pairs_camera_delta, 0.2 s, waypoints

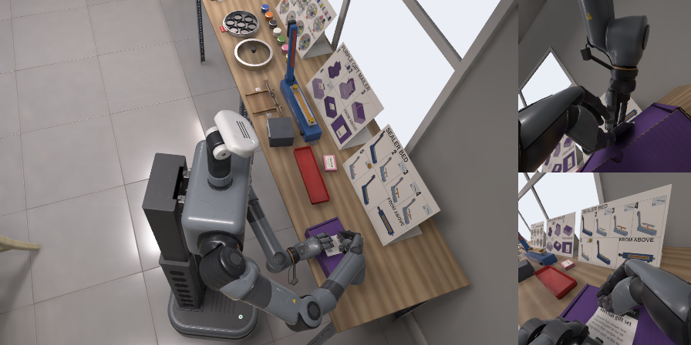R 329 250 1685, -46 -21 86, 82 -47 33, 0, tips 16 41 123, 24 52 125, 6 53 125, -12 42 116. L 264 290 1646, 69 -1 72, -59 58 57, 24, tips 17 -24 124, 25 -64 125, 6 -65 125, -14 -65 120. Base. Camera 2458, 6 -50 -86

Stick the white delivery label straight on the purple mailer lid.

R: position x=+0 y=+4 z=+4 rotation rx=+0.1 ry=-0.1 rz=+0.0 thumb thumb_x=+1 thumb_y=+3 thumb_z=-1 index index_x=+0 index_y=-3 index_z=-1 middle middle_x=+0 middle_y=+0 middle_z=+0 ring ring_x=-1 ring_y=+9 ring_z=+5 | L: position x=-8 y=+3 z=-3 rotation rx=-0.1 ry=-0.1 rz=+0.1 grip=+2 thumb thumb_x=-1 thumb_y=+1 thumb_z=+0 index index_x=+0 index_y=-1 index_z=+0 middle middle_x=+0 middle_y=+0 middle_z=+0 ring ring_x=+0 ring_y=-1 ring_z=+0 | base forward=+0 left=+0 turn_left=+0.0
